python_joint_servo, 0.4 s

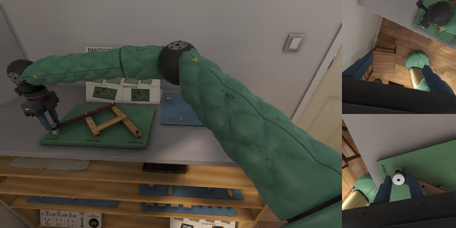R joints 101 -13 -99 70 -76 83 3, 702 410 68, 0 0 -100, 98 -21 0, 34. L joints 169 67 -134 101 122 -116 30, 548 543 485, 0 0 -100, 0 -100 0, 110. Torso joints 538. Base. Head -6 34. Camera 149 -1 465, 82 -10 -57, -11 -99 1
right.servo_j([1.766, -0.230, -1.723, 1.213, -1.329, 1.445, 0.052])
right.gripper.move(0.034)
left.servo_j([2.948, 1.167, -2.331, 1.765, 2.123, -2.021, 0.529])
left.gripper.move(0.110)
torso.move(0.538)
base.move(0.000, 0.000, 0.000)
head.move(-0.112, 0.594)

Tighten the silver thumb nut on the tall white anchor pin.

right.servo_j([1.728, -0.228, -1.675, 1.210, -1.382, 1.487, -0.823])
right.gripper.move(0.033)
